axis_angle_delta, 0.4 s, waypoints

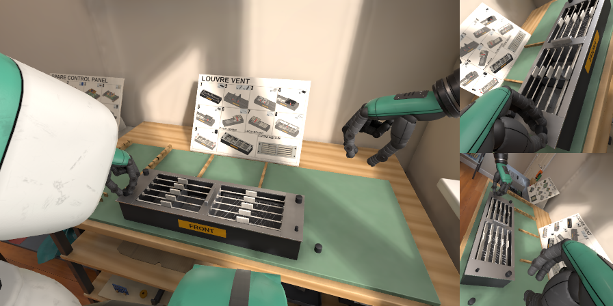R 428 -402 263, 11 15 -98, 53 83 19, 20, tips 14 29 125, 24 64 125, 6 64 125, -9 40 66, -21 39 59. L 456 118 103, 2 -3 -100, -66 75 -3, 8, tips 15 -35 124, 24 -57 126, 6 -58 126, -10 -40 64, -21 -39 58. Base. Camera 24 -216 499, 84 12 -52, 14 -99 -1

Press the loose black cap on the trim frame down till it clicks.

right position: 0.0 0.0 0.0; rotation: -0.66 0.53 0.53 0.1; gripper: 2.0; thumb: 0.0 -0.1 0.0; index: 0.0 0.0 0.0; middle: 0.0 -0.1 0.0; ring: 0.0 0.0 0.0; little: 0.0 0.0 0.0
left position: 0.0 0.0 0.4; gripper: 0.0; thumb: 0.2 -1.5 -0.5; index: -0.2 0.8 -0.3; middle: -0.1 0.7 -0.4; ring: 0.0 0.0 -0.5; little: 0.0 0.0 -0.3
base: 0.0 0.0 0.0
